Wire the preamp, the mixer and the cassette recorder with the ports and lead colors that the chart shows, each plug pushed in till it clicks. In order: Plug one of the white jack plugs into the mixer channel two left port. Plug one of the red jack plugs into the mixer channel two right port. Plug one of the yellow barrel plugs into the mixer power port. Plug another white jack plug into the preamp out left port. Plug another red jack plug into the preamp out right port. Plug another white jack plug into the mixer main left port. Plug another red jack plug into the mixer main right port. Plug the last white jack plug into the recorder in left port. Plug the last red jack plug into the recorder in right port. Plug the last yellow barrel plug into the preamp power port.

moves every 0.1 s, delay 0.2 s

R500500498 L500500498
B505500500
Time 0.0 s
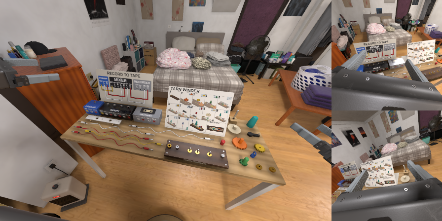C541 R617573313488507599598518510110e644595190 L398538346542529586585521451110e342563254

B518500500
B533500500
B544500500
B549500500
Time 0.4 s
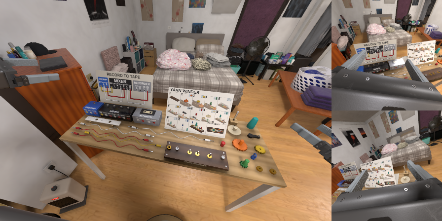C541 R617572313488506599598518510110e644596190 L398538346542528586585521451110e342564254

R500501501 B548500500
B538500500
L499498494 B523500500
hold
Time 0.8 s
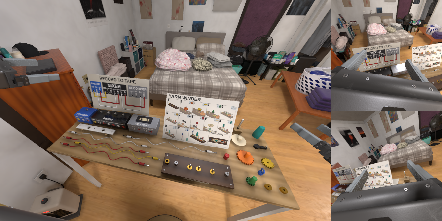C542 R617573313488508599598518510110e644595188 L398539346542530586585521451110e342563252

hold
hold
hold
hold
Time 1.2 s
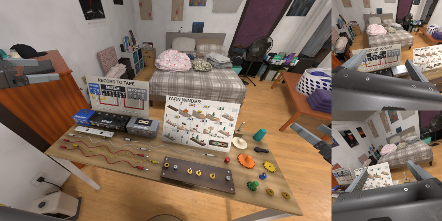C541 R617573313488507599598518510110e644596190 L398538346542529586585521451110e342563255

hold
hold
hold
hold
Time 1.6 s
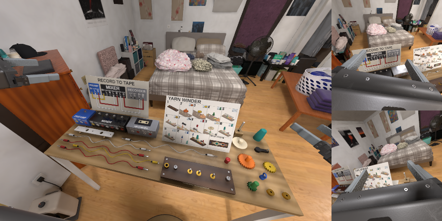C541 R617573313488507599598518510110e644595189 L398538346542529586585521451110e342563253

hold
hold
hold
Le501502506
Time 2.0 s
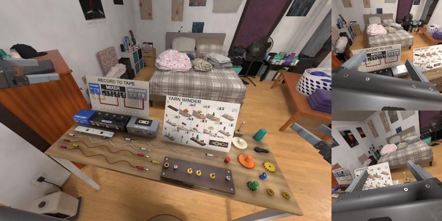C541 R617573313488507599598518510110e644595189 L398538346542529586585521451110e342563254

hold
Le502502509
hold
Le502504509
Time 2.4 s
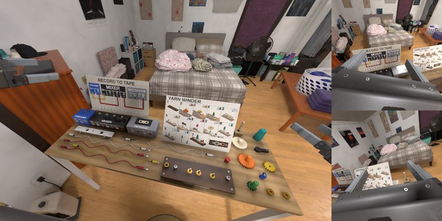C541 R617573313488507599598518510110e644595190 L398538346542529586585521451110e343564255

Le503504512
hold
Le503503511
L501503498500500500460
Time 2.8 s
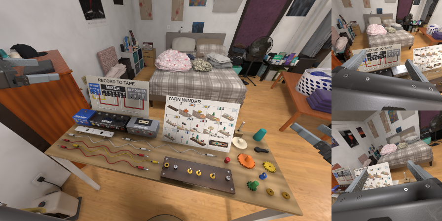C541 R617573313488507599598518510110e644595189 L398538346542529586585521451110e344567260

L504508498500501500460
L509517499498502501460
L514526498497504503460
L519536498496506504460
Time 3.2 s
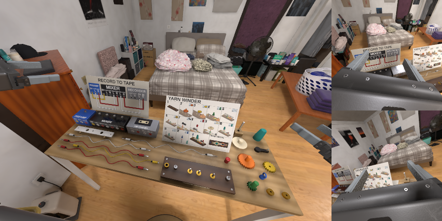C541 R617573313488507599598518510110e644595189 L400542346543530585584521450082e345570262

L523544498495507505460
L524547497494509506463
L526549496493510506500
L526549496492511506500e500501499
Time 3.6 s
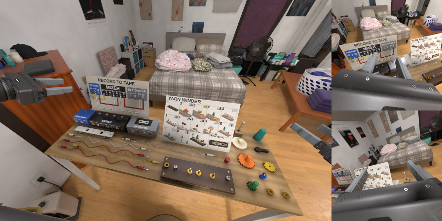C541 R617573313488507599598518510110e644595189 L409559346549540578577523440037e346576263

L526549496492512507500
L524548496492512508500
L523546496492512508500
L522545496492512507500e501482514
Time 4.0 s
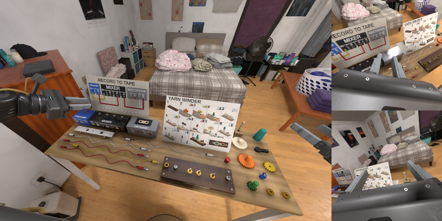C541 R617573313488507599598518510110e644595190 L419577345555551566565522427029e346577262

L521544496492512507500e507499524
L521545495491512508500e515517535
L521546496491512508500
L523547496491512508500
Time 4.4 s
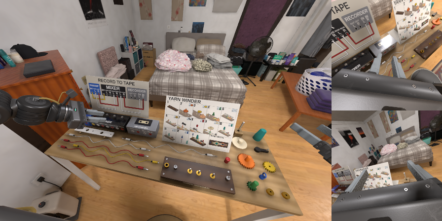C541 R617573313488507599598518510110e644595190 L429596344559565548549519415029e346572268

L524548496492512508500
L524547496492512508500
L524547496492511508500
L524547496493510507500
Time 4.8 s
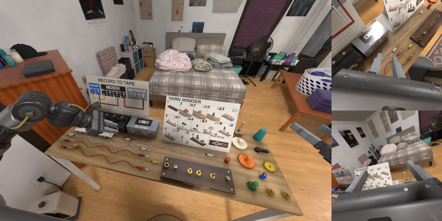C541 R617573313488507599598518510110e644595189 L439616343558576529531512406029e356584282

L524547497493509506500e530521525
L523546497494508506500e529518522
L520540498496507505500e526516518
L517533498497505504500
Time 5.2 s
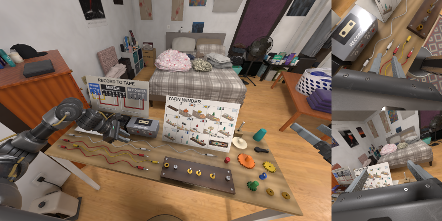C541 R617573313488507599598518510110e644595189 L449636342553584512516504401029e368594294

L512523499498503502500
L508514499499501501500e508503505
L503508499e502497504
L501503499e499495503
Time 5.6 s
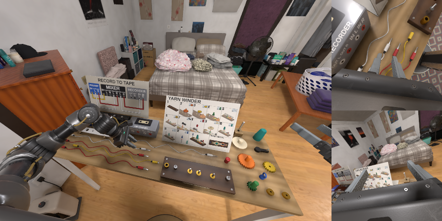C541 R617573313488507599598518510110e644595189 L456649342550587504509500400029e377600300

hold
hold
hold
hold
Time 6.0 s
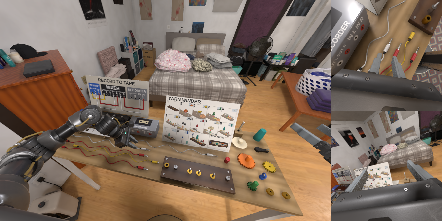C541 R617573313488507599598518510110e644595189 L456650342549587505509500400029e377599300

hold
hold
L500501498
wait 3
L503505500
L507510500e505501504
L513518500e506500506
L516522501500499500500e508500507
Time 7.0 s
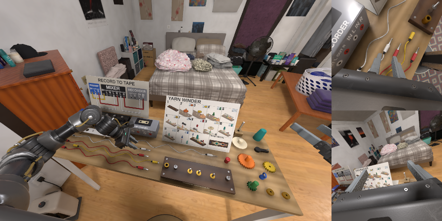C541 R617573313488507599598518510110e644595189 L457651342549587505509500400029e377600300

L515522501e510505506
L512519500e510508503
L508514499
L504509499
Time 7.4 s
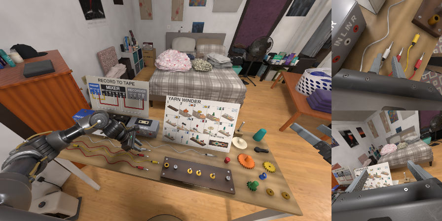C541 R617573313488507599598518510110e644595189 L463660343549587505510499401029e381601302

hold
hold
hold
L500500499501500500471
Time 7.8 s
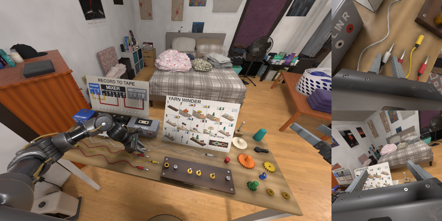C541 R617573313488507599598518510110e644595189 L465663343549587505510499401029e382603302

hold
hold
hold
hold
hold
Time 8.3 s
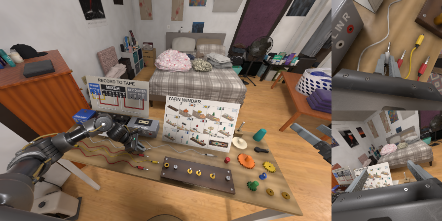C541 R617573313488507599598518510110e644595189 L465663343549587505510500401012e382603302

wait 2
L497495500
L494488502500499500500
L489477504500497500500
L485469505501494501500e486475505
L480461506501490501500e481467504
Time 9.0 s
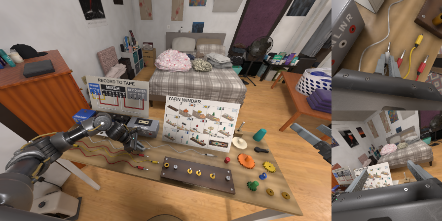C541 R617573313488507599598518510110e644595189 L464661343549587506511500401012e381601302

L477457508501487501500e480464502
L474456509502484502500e480462500
L472458509502483502500e481462498
L469463509502482502500e482467494
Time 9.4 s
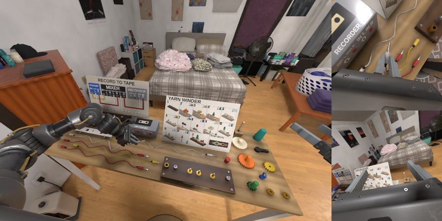C541 R617573313488507599598518510110e644595189 L456645346547587514524502403012e373589303

L466468509502482502500e482467491
L463474509503482502500e482472487
L460481508502482502500
L458488507502482503500
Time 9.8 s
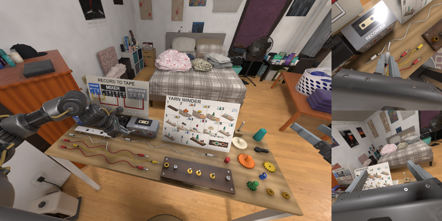C541 R617573313488507599598518510110e644595189 L443629350539588527548506413012e364573300

L457495507502482503500
L456501508503482502500
L455506508503482502500
L456512508503482503500
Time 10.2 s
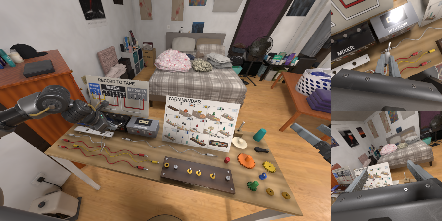C541 R617573313488507599598518510110e644595189 L423623354525588540572511431012e356566290

L458519509502482503500
L460528511502482502500
L464535513503482502500
L471541514503483502500
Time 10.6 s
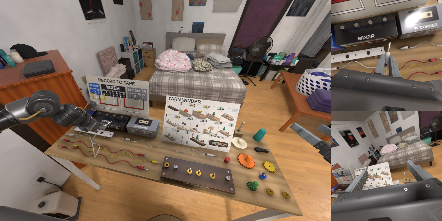C541 R617573313488507599598518510110e644595190 L407628358513587547585515449012e353566285

L478543514502485502500
L486541514502489502500
L493534513502492502500
L499524508
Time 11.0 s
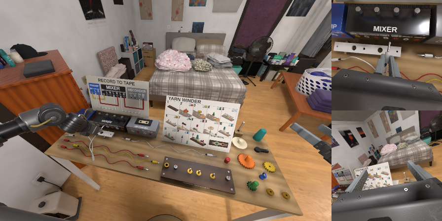C541 R617573313488507599598518510110e644595189 L394646365497586551595519474012e354574285

L502515505501499500500
L502507502
L501504500500500500500
hold
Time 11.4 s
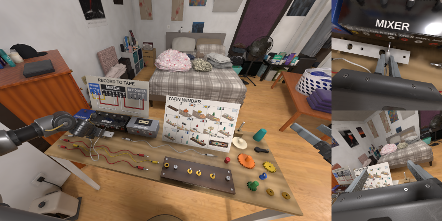C541 R617573313488507599598518510110e644595189 L392655368493585552596520480012e356579286

hold
hold
hold
hold
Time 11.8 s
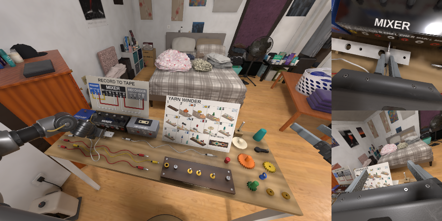C541 R617573313488507599598518510110e644595189 L393656369493585552596520480012e356579287

L500500500
L501500502
L501500503
L501500504
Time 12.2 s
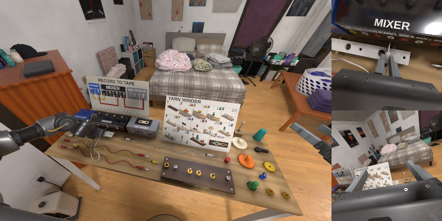C541 R617573313488507599598518510110e644595189 L393656369493585552596520479012e356579287

L501499504
L501499505
L501500505
L501500504
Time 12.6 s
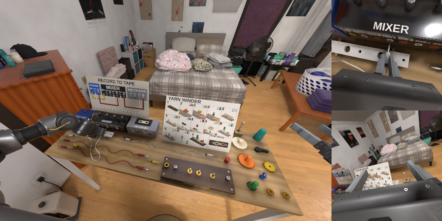C541 R617573313488507599598518510110e644595189 L393656371493585552596520479012e358580289

L501500504
L501500505
L501500505
L501500504
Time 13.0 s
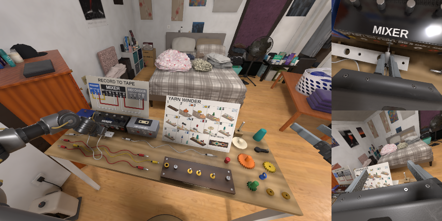C541 R617573313488507599598518510110e644595189 L394656373493585552596520480012e359580290

L501500504
L502500506
L502500507
L502500506
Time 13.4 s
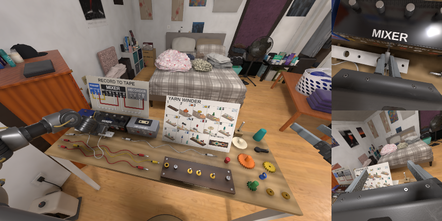C541 R617573313488507599598518510110e644595190 L394656375493585552596520479012e360581292

L502500506
L502500507
L502500509
L502500510
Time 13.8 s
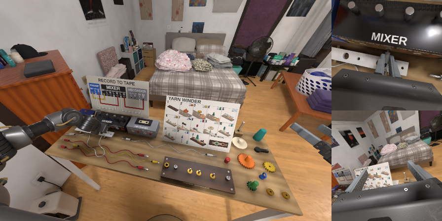C541 R617573313488507599598518510110e644595190 L394656377493586551596520479012e361581294

L502500510
L502500509
L502500508
L502500508
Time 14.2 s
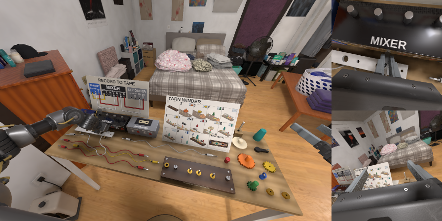C541 R617573313488507599598518510110e644595190 L395656379493586551596520479012e362582295

hold
hold
L501500503
L500500500502500499515
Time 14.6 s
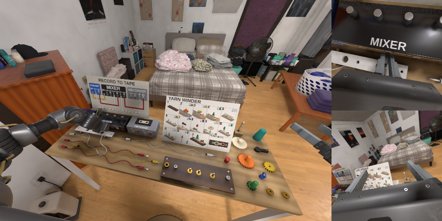C541 R617573313488507599598518510110e644595190 L395656380493586550596520479012e363582296

L500500499502500499511
hold
hold
Re503495501 L499500498
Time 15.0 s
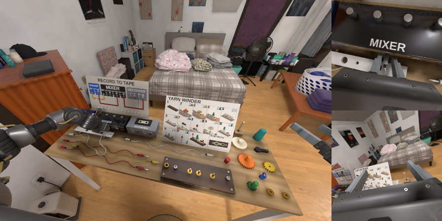C541 R617573313488507599598518510110e644595189 L395656379493585552596520480027e362581294

R499500499 L498500498
hold
L500500499
R501500498e500503504 L502500500
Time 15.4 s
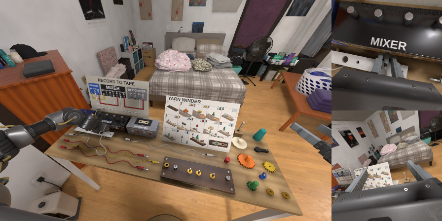C541 R617573313488507599598518510110e644594189 L394656379493585552596520480023e362581293

hold
hold
hold
L500495496
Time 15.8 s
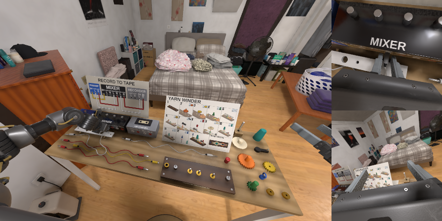C541 R617573313488507599598518510110e644595189 L395656379493585552596520480023e362582294

L501488492
L506480486500504500500
L512475480499509499505
L520478475498513498500
L527484473497517498500
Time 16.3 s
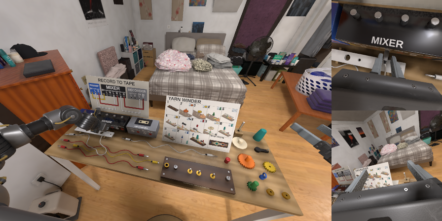C541 R617573313488507599598518510110e644595189 L396651376494585552595520478023e360579292

L531492474497519498500
L530497476497519498500
L529500478497518497500
L528500479498518497500
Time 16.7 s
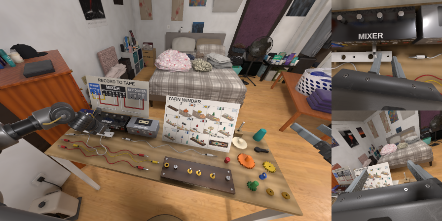C541 R617573313488507599598518510110e644595190 L406644366508587549588517456028e356575289

L527500479498519498500
L526501479497519498500
L526501480497518497500
L526500480497518497500
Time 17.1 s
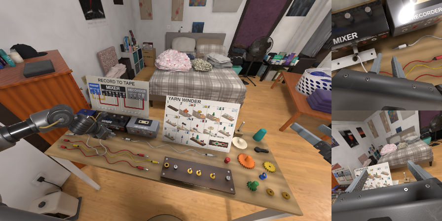C541 R617573313488507599598518510110e644595189 L420644356525588541571512431028e356575288

L527500479498519498500
L527500478498519498500
L527501478497518498500
L528501477497518498500
